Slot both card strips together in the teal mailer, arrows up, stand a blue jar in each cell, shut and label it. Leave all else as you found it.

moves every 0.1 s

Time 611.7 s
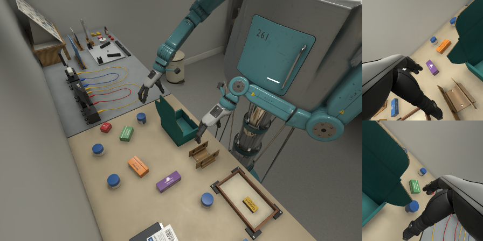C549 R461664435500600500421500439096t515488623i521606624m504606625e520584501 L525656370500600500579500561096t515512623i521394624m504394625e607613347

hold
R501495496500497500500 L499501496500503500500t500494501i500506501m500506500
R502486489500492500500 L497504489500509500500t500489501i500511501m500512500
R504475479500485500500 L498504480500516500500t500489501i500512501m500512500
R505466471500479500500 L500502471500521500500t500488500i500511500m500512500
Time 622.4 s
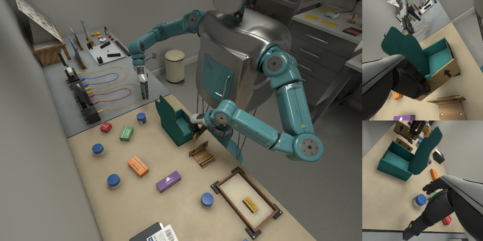C549 R447673457500600500516500401096t515488623i521606624m504606625e466632547 L514672387501600500588499453000t515462624i519449626m504448625e598638339

L470493538501472500500
L473498533500472501500
L482507526500472501500
L490513520500472500500
L494513516500472500500
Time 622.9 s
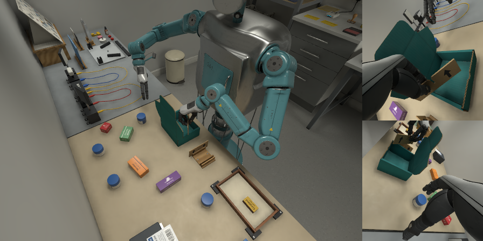C549 R447673457500600500516500401096t515488623i521606624m504606625e466632547 L504675401501600500600499502000t515462624i519449626m504448625e577656354

L494509514500472501500
L492501513500474501500
L491495512499476500500
L491491510499482500500e470502520
L493491507500488500500e465480490
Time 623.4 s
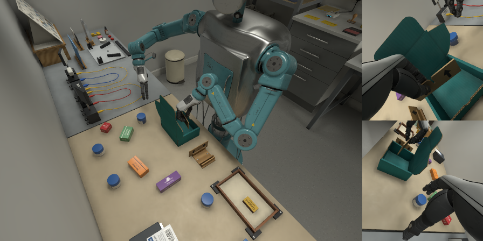C549 R447673457500600500516500401096t515488623i521606624m504606625e466632547 L500673408500600500591500542000t515462624i519449626m504448625e564663370

L496495502500494500500e474476480
Le489487488
hold
hold
L499507502500496502500
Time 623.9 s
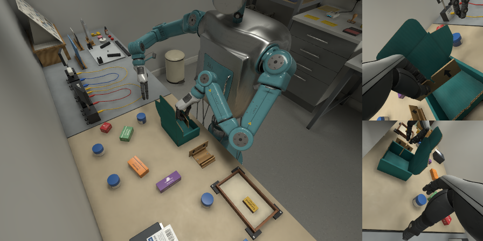C549 R447673457500600500516500401096t515488623i521606624m504606625e466632547 L499673408499600500589501546000t515462624i519449626m504448625e557657364

L497514505500492504500
L497520506500491504500
L497522504500492504500
L498527502
L500530501
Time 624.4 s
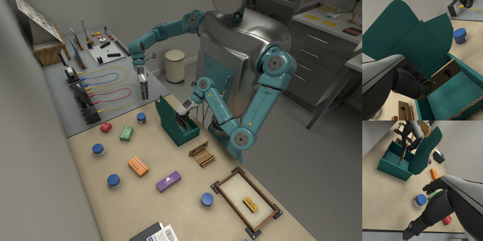C549 R447673457500600500516500401096t515488623i521606624m504606625e466632547 L497685410494600499582506556000t515462624i519449626m504448625e561662368

L500530500e513504498
L500526500m501503499e510502498
L500519500e507502499
L500512500e505502500
L500509500e503501500
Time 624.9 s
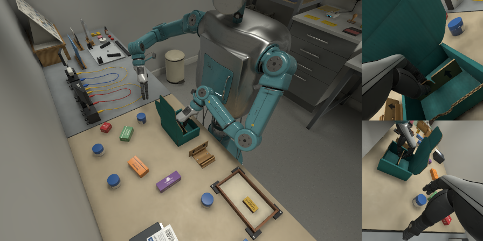C549 R447673457500600500516500401096t515488623i521606624m504606625e466632547 L497695410494600499583506556000t515462624i519449626m505448625e566663368

L500508500
hold
hold
L500500500
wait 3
L500501500
hold
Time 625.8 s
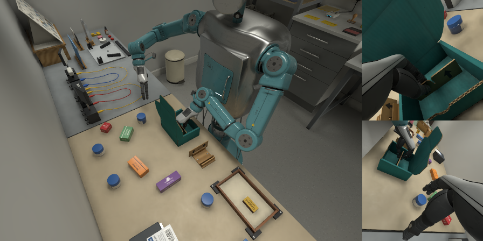C549 R447673457500600500516500401096t515488623i521606624m504606625e466632547 L498697410494600499583506556000t515462624i519449626m505448625e567664368

hold
hold
hold
L500501500
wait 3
Lt501492498i500507498m500502499
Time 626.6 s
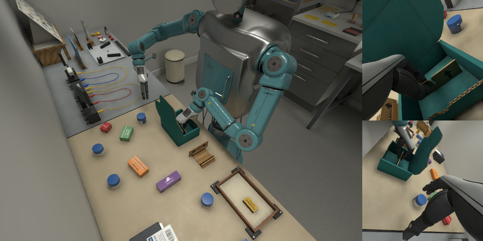C549 R447673457500600500516500401096t515488623i521606624m504606625e466632547 L498698410494600499583506556000t514462624i519449626m505448625e567664368

Lt499500500i500501500m500501500
Lt500501500i500499500m500499500
Lt500501500i500498500m500498500
Lt500501500i500498500m500497500
Lt500502500i499497500m500497500
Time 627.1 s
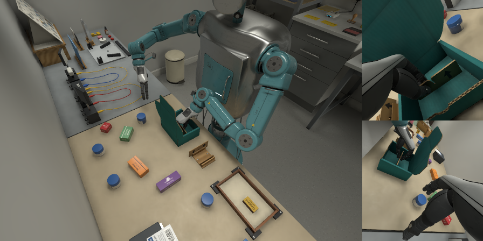C549 R447673457500600500516500401096t515488623i521606624m504606625e466632547 L498698410494600499583506556003t514464624i519447626m504445626e567664368

Lt501508500i500487501m500491500
Lt501506500i501489500
Lt501503500i502494499m500495500
hold
Lt500499500
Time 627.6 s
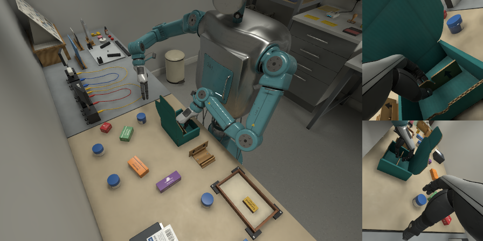C549 R447673457500600500516500401096t515488623i521606624m504606625e466632547 L498698410494600499583506556017t515470624i521437625m504437626e567664368

hold
hold
hold
hold
hold
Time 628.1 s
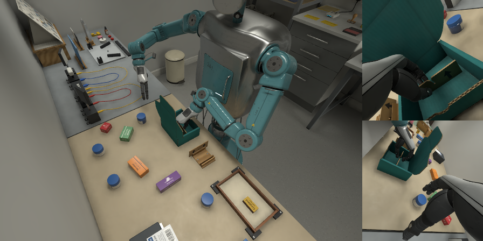C549 R447673457500600500516500401096t515488623i521606624m504606625e466632547 L498698410494600499583506556017t515469624i521437625m504437626e567664368

hold
hold
L500489500t500504500i500496500m500496500
L500478500m500495500
L501471499500504500500t500504500
L503472498500510499500
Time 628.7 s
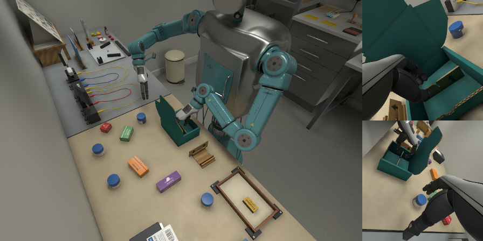C549 R447673457500600500516500401096t515488623i521606624m504606625e466632547 L498690410493600500584506554024t515473624i521434625m504433626e565663367

L506481496500518499500e503485476
L508492495499524499500e512481468
L510497492499527499500e519478465
L511497489499528499500
L512493484500528499500
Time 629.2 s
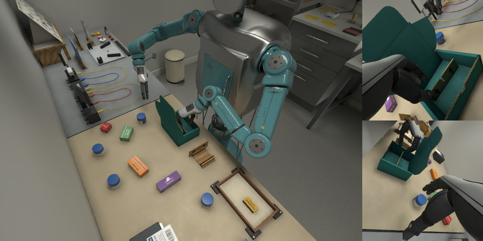C549 R447673457500600500516500401096t515488623i521606624m504606625e466632547 L502685406495600500599504515026t515474624i521433625m504432626e572653352

L513490481500528499500
L516489479500528499500
L520491479499528498500
L523495480499528499500
L524501481500528499500
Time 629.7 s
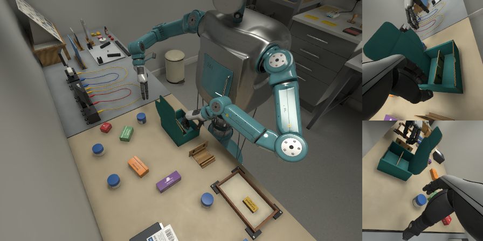C549 R447673457500600500516500401096t515488623i521606624m504606625e466632547 L512680396498600500593502464026t515474624i521433625m504432626e588633336

L523505481500528498500
L520507481499528498500
L517509482499527499500
L514511483500525499500
L509516487500519499500
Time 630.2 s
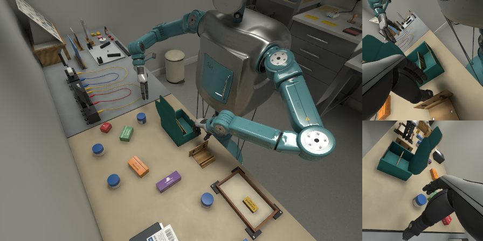C549 R447673457500600500516500401096t515488623i521606624m504606625e466632547 L522684386500600500566500425026t515474624i521433625m504432626e597622332

L505519492500512500500
L503514497500506500500
hold
hold
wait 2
Ri499500500m500493500
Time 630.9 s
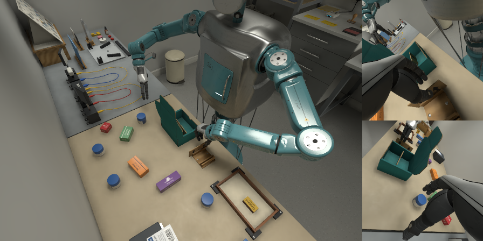C549 R447673457500600500516500401096t515488623i521606624m504606625e466632547 L524689384500600500557500418026t515474624i521433625m504432626e597623333

Ri497500500m500467494
Ri495500500m501445473
Ri495500500m502450457
Rm502474462
Rm501492479
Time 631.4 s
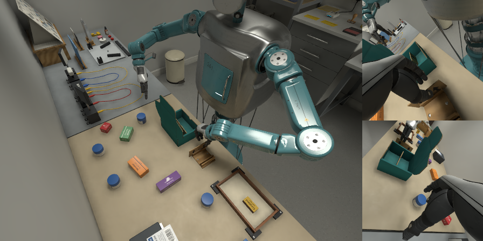C549 R447673457500600500516500401072t515488623i515605624m506545585e466632547 L524689384500600500557500418026t515474624i521433625m504432626e597623333

hold
Rm500500494
Rm500500496
hold
hold
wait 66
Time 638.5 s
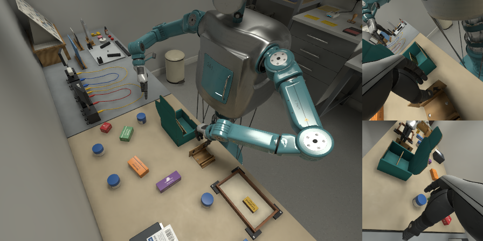C549 R447673457500600500516500401072t515488623i515605624m506543575e466632547 L524689384500600500557500418026t515474624i521433625m504432626e597623333

R497504489500503498500t500505502i500490502 L500508500t500493500i500504500m500506500
R494509477500506497500t500510502i500484502 L500516500500501500500
R491515465500510495500t500511501i500485501 L500518499i500504500m500506500
R489518458500512494500t500512500i500490500 L499515500t500495500i500504500m500506500
R488519455500513494500t500510500i500496500 L500510500t500495500i500504500m500506500
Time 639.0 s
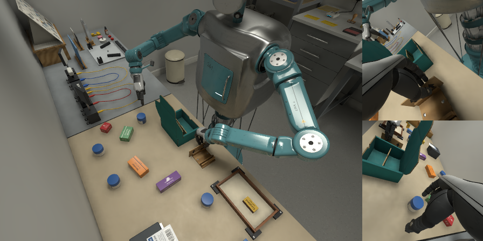C549 R444679444507600500503500400050t515500625i515588626m506543575e463641534 L523696384500600500556500417013t515467625i521438625m504440626e596626334

R489518458500512494500t499500500i500498500 Lt500495500i500504500m500506499
R493518470500509496500t500505501i500491500m500500498 Lt500495500i500505500m500506499
R496518484500505498500t500503500i500499500m500500499 Lt500495500i500505500m500505500
R498512495t500502500 Li500505500m499500500
Rt500500499m500500501 Lt500500499i500505500
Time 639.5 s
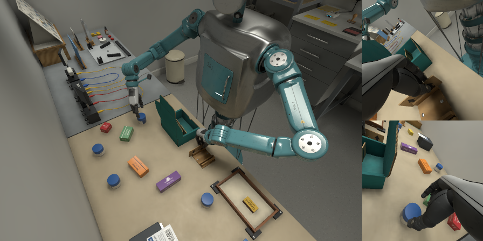C549 R441688431514599499490500400042t515507625i515584626m506543573e463648520 L523697384500600500556500417001t515461625i521445626m504446626e596626334

R500501500t500501500 Lt501495499i500501500m500503499
Rt500499500 L500499500t501488496i500505497m501506498
Rt500505500i500493500m500500499 L500496500t502482494i499508496m501507498
Rt500500499i500500499m501500500 L500492500t502481493i499510496m500507497
Rt500502500i500498500m501500500 L500485500i499510496m500507496
